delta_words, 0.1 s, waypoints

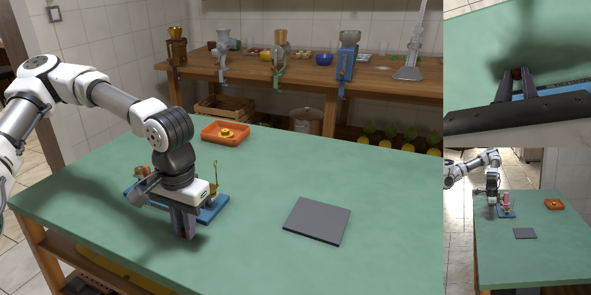R -100 445 486, 0 100 1, -87 0 50, 17. Base. Camera 458, -3 47 88, 100 6 0

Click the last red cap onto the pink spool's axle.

R up 20 tipaway 0 close 17 B500500500
